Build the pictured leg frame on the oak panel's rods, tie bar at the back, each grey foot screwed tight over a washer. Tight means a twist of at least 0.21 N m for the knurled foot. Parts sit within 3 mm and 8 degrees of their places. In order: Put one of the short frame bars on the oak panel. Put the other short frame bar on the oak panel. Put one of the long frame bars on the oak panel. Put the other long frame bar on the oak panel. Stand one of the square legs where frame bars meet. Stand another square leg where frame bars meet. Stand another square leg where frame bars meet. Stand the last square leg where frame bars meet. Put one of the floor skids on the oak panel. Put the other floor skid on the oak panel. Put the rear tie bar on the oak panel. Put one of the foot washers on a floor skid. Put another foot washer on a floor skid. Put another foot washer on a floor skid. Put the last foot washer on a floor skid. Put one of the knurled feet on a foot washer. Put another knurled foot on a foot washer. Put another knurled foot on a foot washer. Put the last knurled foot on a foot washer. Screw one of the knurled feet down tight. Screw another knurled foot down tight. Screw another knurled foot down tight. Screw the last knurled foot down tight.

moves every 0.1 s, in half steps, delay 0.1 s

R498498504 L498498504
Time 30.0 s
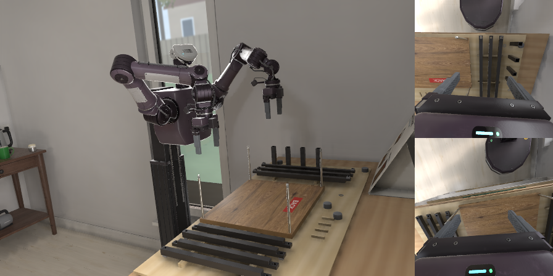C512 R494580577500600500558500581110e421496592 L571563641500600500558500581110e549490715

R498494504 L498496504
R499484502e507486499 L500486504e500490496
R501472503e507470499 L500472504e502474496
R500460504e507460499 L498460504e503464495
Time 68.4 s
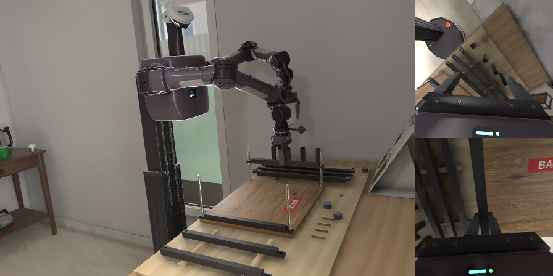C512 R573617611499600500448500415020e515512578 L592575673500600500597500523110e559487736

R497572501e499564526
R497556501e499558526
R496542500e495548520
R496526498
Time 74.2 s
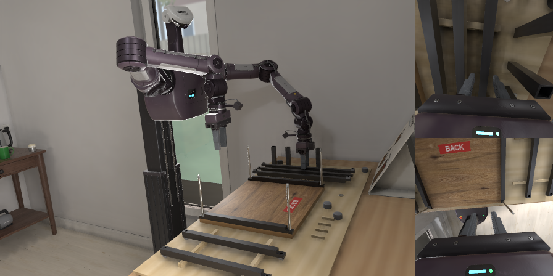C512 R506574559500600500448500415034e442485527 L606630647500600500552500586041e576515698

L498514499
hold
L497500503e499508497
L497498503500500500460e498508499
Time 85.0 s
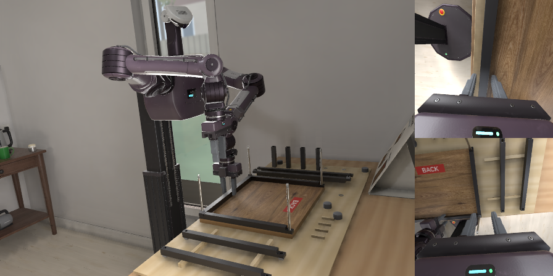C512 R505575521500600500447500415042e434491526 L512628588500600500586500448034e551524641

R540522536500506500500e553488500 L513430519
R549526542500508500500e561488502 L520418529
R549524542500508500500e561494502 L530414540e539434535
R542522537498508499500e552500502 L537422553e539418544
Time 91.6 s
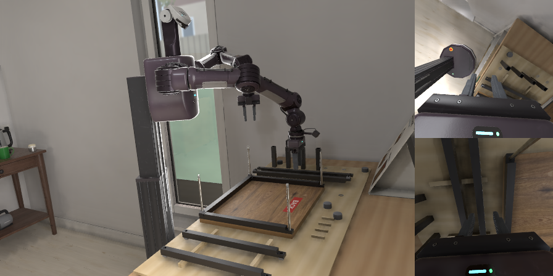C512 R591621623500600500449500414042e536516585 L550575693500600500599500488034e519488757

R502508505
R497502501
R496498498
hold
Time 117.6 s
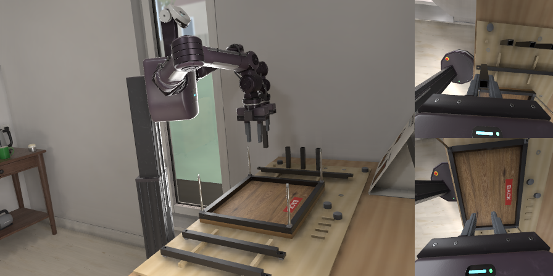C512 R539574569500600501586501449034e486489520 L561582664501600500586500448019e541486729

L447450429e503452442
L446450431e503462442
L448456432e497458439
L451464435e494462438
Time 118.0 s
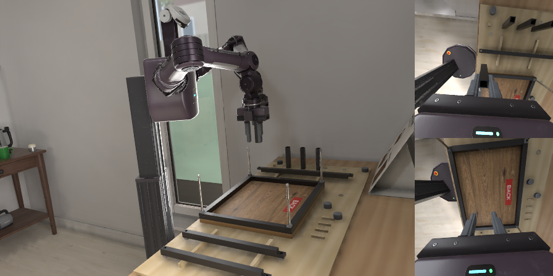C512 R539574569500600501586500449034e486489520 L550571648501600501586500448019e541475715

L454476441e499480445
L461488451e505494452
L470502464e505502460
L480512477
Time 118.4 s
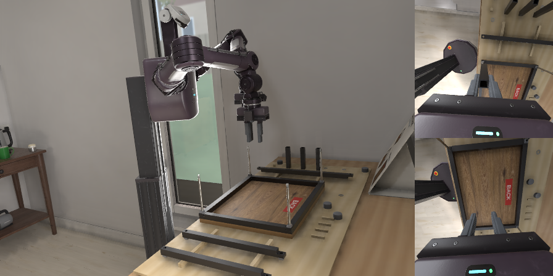C512 R539574569500600501586500449034e486489520 L541567635501600501586500448019e541473704

L488516488
L494514495
L496508500
hold
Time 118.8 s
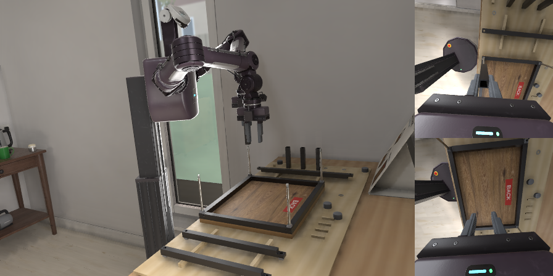C512 R539574569500600501586501449034e486489520 L539570632500600500586500448019e542474702

hold
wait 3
L498500504
L497500505
hold
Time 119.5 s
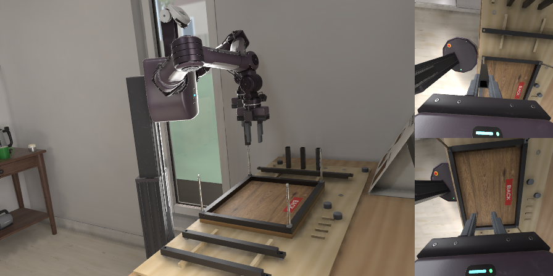C512 R539574569500600501586501449034e486489520 L539570632500600500586500448019e542475702

L498498504
hold
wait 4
L497510501
L497524501
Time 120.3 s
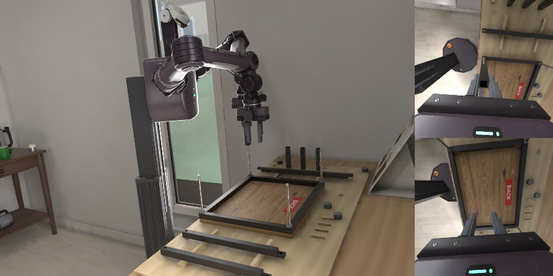C512 R539574569500600501586501449034e486489520 L539571632500600500586500448019e542475702

L497540501
L497554503
L497568503
L497576501e516540479
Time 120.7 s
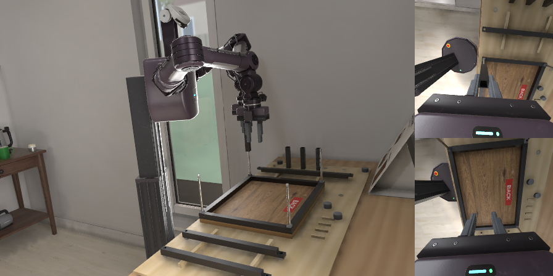C512 R539574569500600501586500449034e486489520 L539581632500600500586500448019e545482699

L497578503e514542475
L497574503e513546477
L497564503e510540483
L498550504
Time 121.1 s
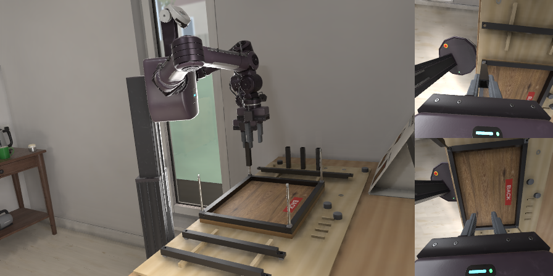C512 R539574569500600501586501449034e486489520 L539599632500600501585500448019e548491694

L499534502
L499522502
L499514502
L498508504
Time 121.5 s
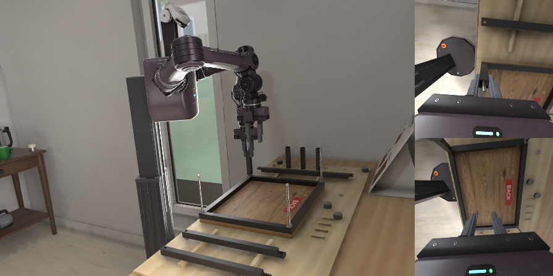C512 R539574569500600501586500449034e486489520 L539606632500600500586500448019e549495692

hold
L497500503
hold
hold
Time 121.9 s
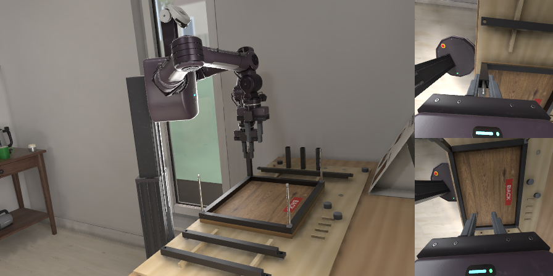C512 R539574569500600501586501449034e486489520 L539607632501600500586500448019e549495692

L499500502500500500514
hold
hold
hold
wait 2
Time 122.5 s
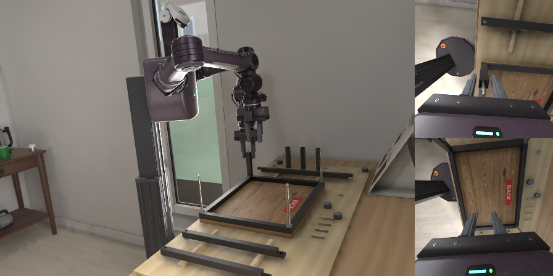C512 R539574569500600501586501449034e486489520 L539607632501600500586500448033e549495692

R506500505500502500510 L497490503
R520506509500508500500 L497474503
R537512515498516499500 L499456506
R553516520498520499500 L500442509
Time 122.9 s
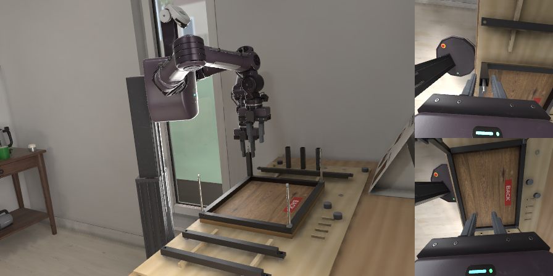C512 R542575570500600501583501445034e491488523 L539603632501600501586500448033e548492694

R568520525500526500500e564490538 L502434521e490456531
R580526526500532500500e573494547 L506428536e486450549
R580526526501532498500 L507432556e482456567
R570522526499528497500 L511444576e479464583
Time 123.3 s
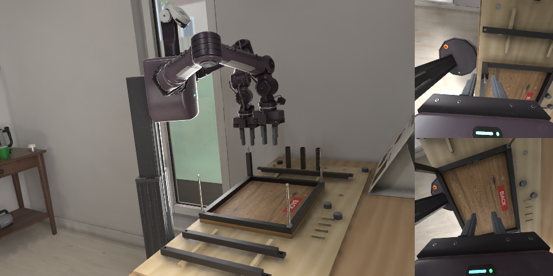C512 R558581575499600501570501429036e506488532 L540588638501600500586499448033e545482705

R554516521499522497500 L513460587e476476590
R538510513501516498500 L515472597e471486597
R523506508501510498500 L515480602e463492600
L515482602e456498601
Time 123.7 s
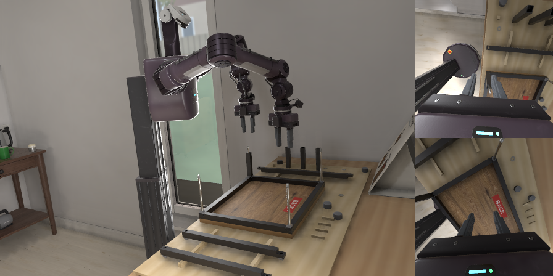C512 R570585578500600501558501419044e513489538 L544580658501600500586499448033e538478727

L515482602e449504596
R497498501500500500500 L515482602e444508589
R497498501 L515484593e445512576
L513488577e453512558
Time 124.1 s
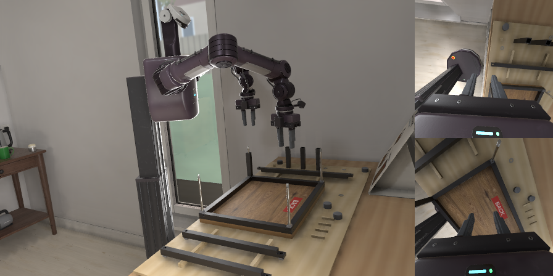C512 R570585579500600501557500418044e513489538 L547577680501600500586499448033e525480748

L510490560e464510540
L508492541
L504494524
L500496509500500500500
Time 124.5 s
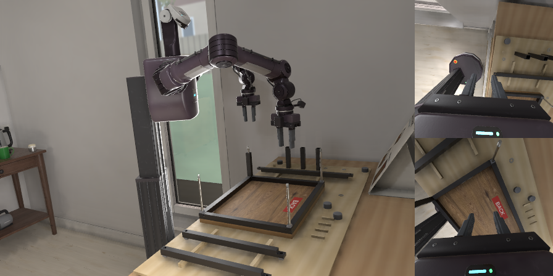C512 R570585579500600501557500418044e513489538 L550575692500600500586499448033e518482755

hold
hold
hold
hold
hold
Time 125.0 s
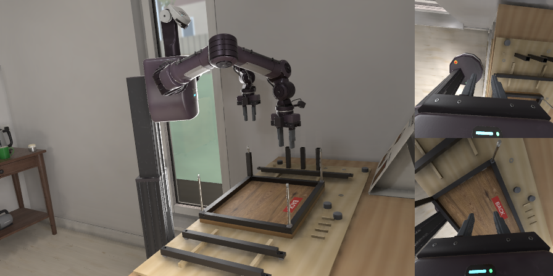C512 R570585579500600501557500418044e513489538 L550575692500600500585500448033e518482756

R496500498 L496498498
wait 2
R498498499
L498500499
B500501504
B502502515
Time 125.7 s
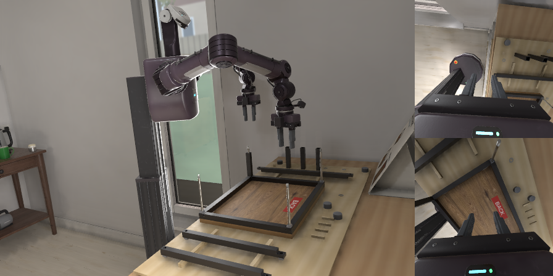C512 R571585579500600501558500418044e513489538 L550575692500600500586500448033e518482756

B504504531
B505507547
B506509558
B506510565
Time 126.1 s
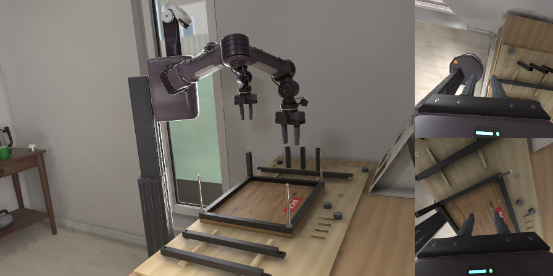C512 R581585597500600501568501427044e529489550 L545575707500600500592500460033e505482766

B507511568
B507510566
B506509560
B504508550
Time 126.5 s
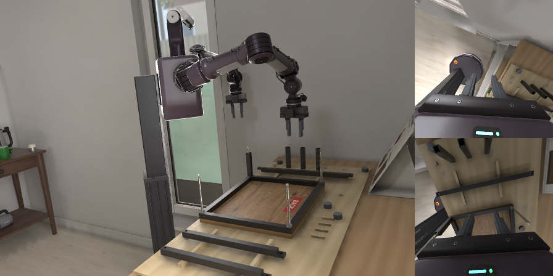C512 R591585630500600500581500442044e550489572 L534575730500600500598499479033e483482779

B503506537
B502503522
hold
hold
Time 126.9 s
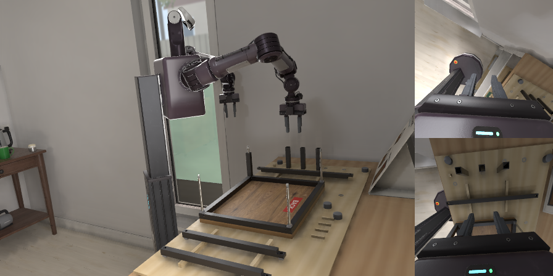C512 R593584642500600500586500448044e557489581 L529575738501600500599499487033e474482782

hold
hold
hold
hold
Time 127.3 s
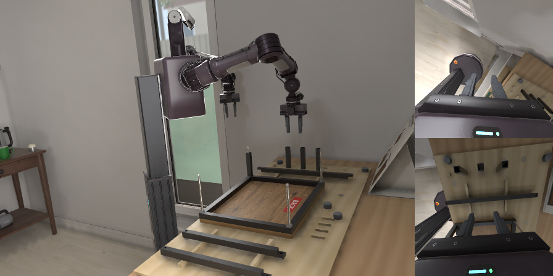C512 R593585641500600501585500448044e557489581 L529575737500600500599500487033e475482782

R510504507
R525512512
R540520518
R553526524
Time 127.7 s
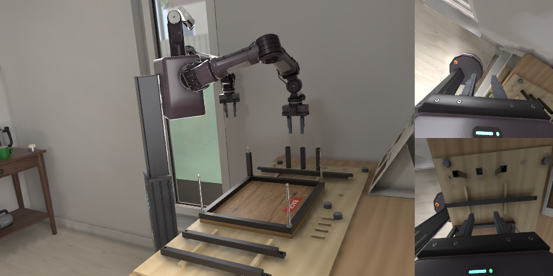C512 R599587644500600501585500448044e559491586 L529575737501600500599499487033e475482782

R566532533
R575538537
R572540535
R565540532499500497500
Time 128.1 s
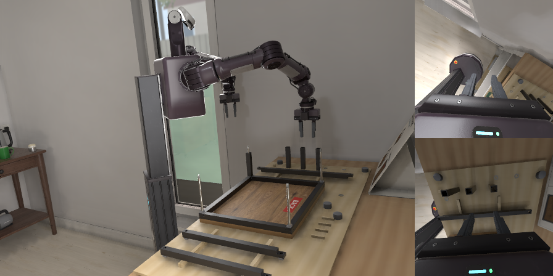C512 R615596651499600500585501448044e563498603 L529575737500600500599500487033e475482782

R551536523
R536530517
R524524509
R513520506
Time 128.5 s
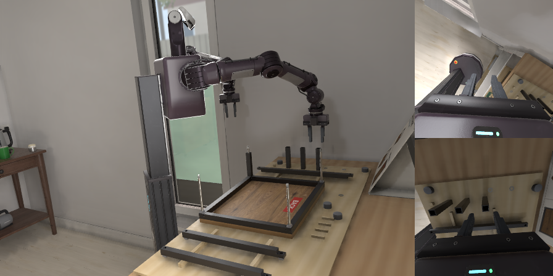C512 R624603656500600500585500448044e563507618 L529575737500600500599499487033e475482782

R504510500
hold
hold
hold
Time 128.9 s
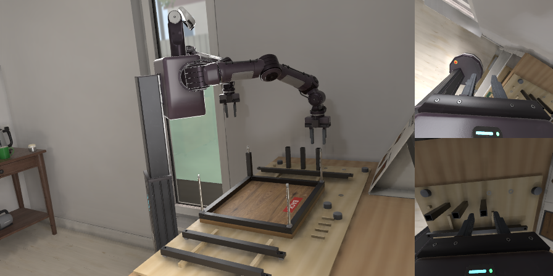C512 R625604656500600500585500448044e563508620 L529575737501600500599499487033e475482782

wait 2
R494500495
hold
R495498496
hold
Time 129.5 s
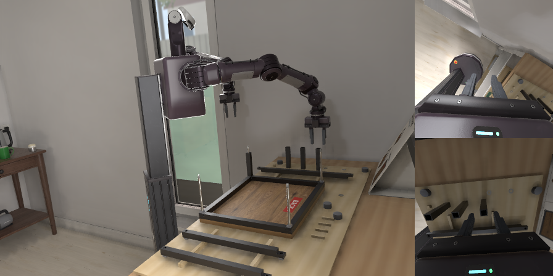C512 R625605656500600500585500448044e563508619 L529575737500600500599500487033e475482782

hold
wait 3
R495510496
R495520496
R495526496
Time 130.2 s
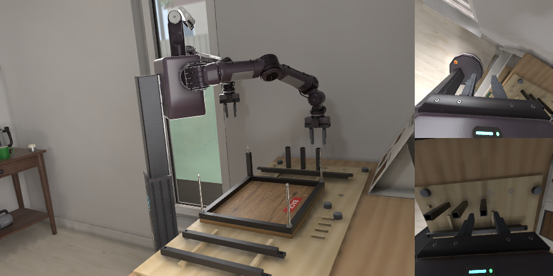C512 R625606656500600500585500448044e563510620 L529575737500600500599499487033e475482782

R495528496
R494532495
R495530496
R496522498
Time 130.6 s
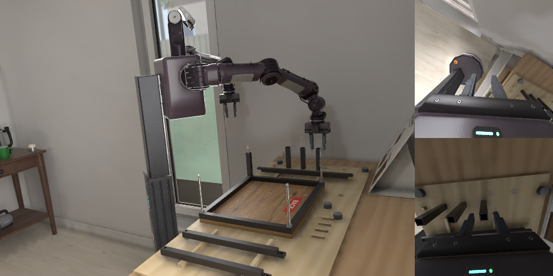C512 R625613656500600500585500448044e563514621 L529575737500600500599500487033e475482782

R495514497
R495506496500500500500
hold
hold
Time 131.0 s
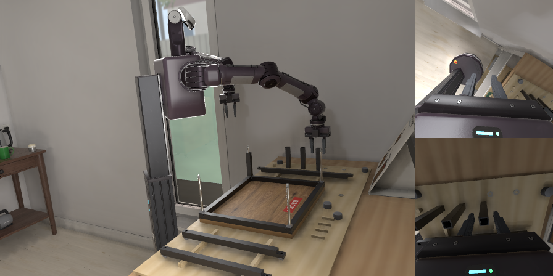C512 R625616656500600500585500448044e563516622 L529575737500600500599500487033e475482782

R496498498500500500460
R496498498500500500460
R495498497500500500460
R495498496500500500462
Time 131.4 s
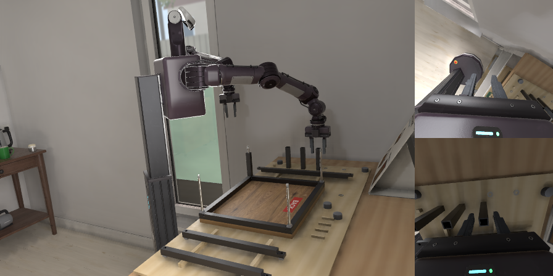C512 R625616656500600500585500448031e562516623 L529575737500600500599499487033e475482782

hold
hold
hold
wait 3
R494482493
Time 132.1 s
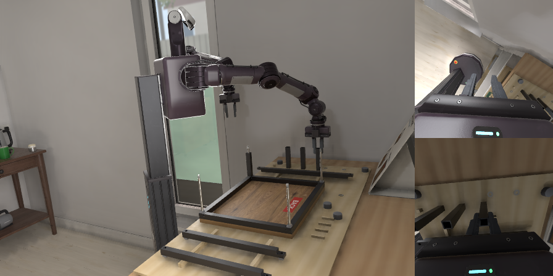C512 R625616656500600500585500448020e562516623 L529575737500600500599500487033e475482782

R493466490
R491450485
R489438475e506468468
R486424463e506456450
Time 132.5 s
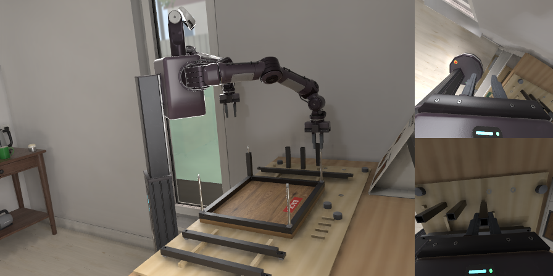C512 R624606653500600500585499448020e564508615 L529575737500600500599500487033e475482782

R483418450
R481422436
R479430426
R477436421
